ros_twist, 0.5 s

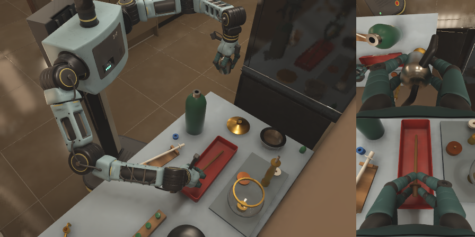R 553 -208 97, 18 60 -78, 96 -29 0, 0, tips 19 -4 131, 19 9 131, -19 11 131, -19 -13 131. L 537 185 333, 0 0 -100, 40 91 0, 28, tips 19 23 130, 19 -22 130, -19 -22 130, -19 22 130. Base. Camera 677 -713 1041, -24 60 -76, 93 36 0

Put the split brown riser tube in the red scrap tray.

right_twist: {linear: {x: -0.003, y: -0.012, z: -0.094}, angular: {x: -0.14, y: 0.04, z: 0.00}}
right_gripper: {position: 0.000}
right_thumb: {thumb_x: 0.000, thumb_y: 0.000, thumb_z: 0.000}
right_index: {index_x: 0.000, index_y: 0.000, index_z: 0.000}
right_middle: {middle_x: 0.000, middle_y: 0.000, middle_z: 0.000}
right_ring: {ring_x: 0.000, ring_y: 0.000, ring_z: 0.000}
left_twist: {linear: {x: 0.000, y: 0.000, z: 0.000}, angular: {x: 0.00, y: 0.00, z: 0.00}}
left_gripper: {position: 0.013}
left_thumb: {thumb_x: 0.000, thumb_y: 0.000, thumb_z: 0.000}
left_index: {index_x: 0.000, index_y: 0.000, index_z: 0.000}
left_middle: {middle_x: 0.000, middle_y: 0.000, middle_z: 0.000}
left_ring: {ring_x: 0.000, ring_y: 0.000, ring_z: 0.000}
cmd_vel: {linear: {x: 0.000, y: 0.000}, angular: {z: 0.000}}
